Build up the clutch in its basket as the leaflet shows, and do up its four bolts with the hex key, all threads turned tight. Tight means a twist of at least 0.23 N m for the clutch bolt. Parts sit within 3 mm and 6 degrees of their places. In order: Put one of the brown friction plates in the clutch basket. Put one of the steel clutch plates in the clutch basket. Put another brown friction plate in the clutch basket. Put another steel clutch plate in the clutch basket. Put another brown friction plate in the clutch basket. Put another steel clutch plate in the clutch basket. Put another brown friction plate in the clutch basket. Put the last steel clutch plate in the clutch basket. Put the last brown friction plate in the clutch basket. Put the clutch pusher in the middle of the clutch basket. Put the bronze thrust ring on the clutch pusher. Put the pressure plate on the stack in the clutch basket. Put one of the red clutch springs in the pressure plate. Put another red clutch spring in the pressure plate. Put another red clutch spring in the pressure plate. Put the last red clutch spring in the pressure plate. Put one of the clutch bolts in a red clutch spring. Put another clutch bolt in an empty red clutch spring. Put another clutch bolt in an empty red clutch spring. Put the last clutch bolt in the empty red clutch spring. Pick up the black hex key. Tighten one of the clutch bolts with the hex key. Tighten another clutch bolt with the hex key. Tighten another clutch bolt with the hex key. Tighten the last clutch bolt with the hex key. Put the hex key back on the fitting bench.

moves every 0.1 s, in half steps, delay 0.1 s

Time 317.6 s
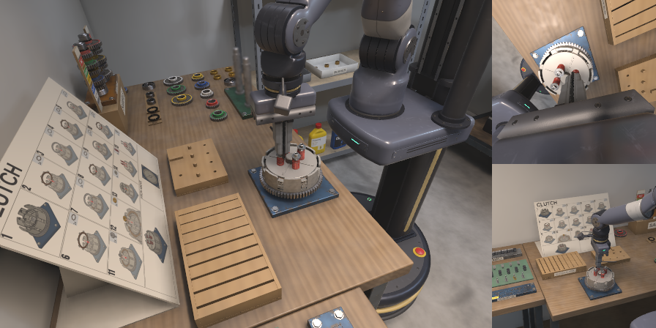C539 R515586368500600500400500491004e565478417

R498498501500564500500
R498500501499564498500
R498500501499564498500
R498498501500564500500
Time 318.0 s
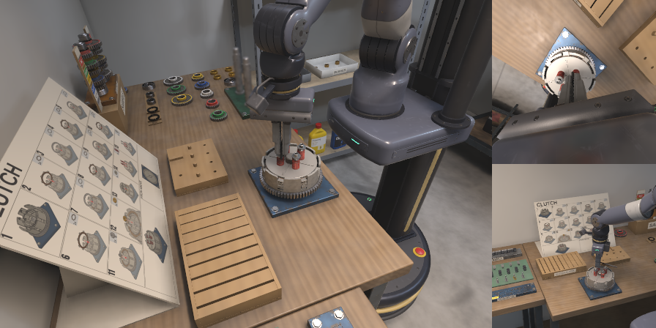C539 R515586368501600500408501539004e564478417

R498498501500564500500
R498498501500564500500
R497498502500564500500
R498498504500562500500
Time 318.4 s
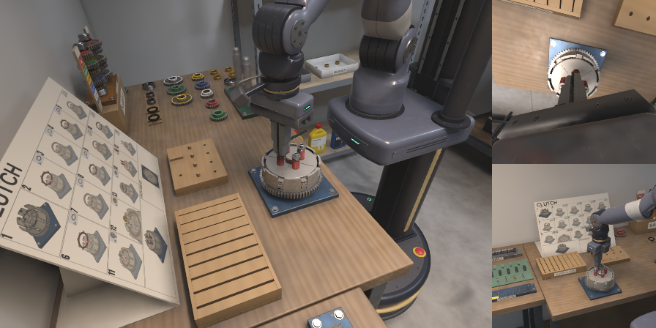C539 R514586368500600500437500577004e564478417

R499500503500562500500
R499500503500564500500
R499498503500564500500
R499498506500564500500
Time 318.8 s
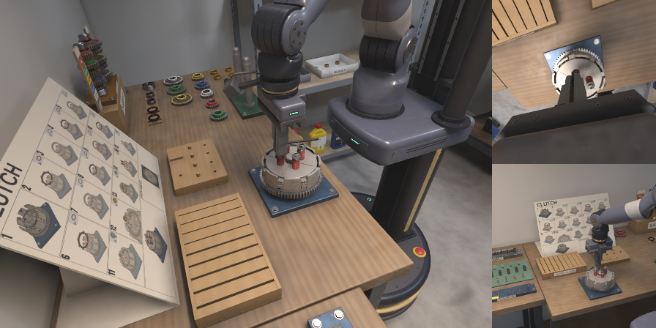C539 R514586368500600500479500598004e564478417

R499498506500564500500
R500500504499564498500
R500500504499564498500
R500500504500564500500
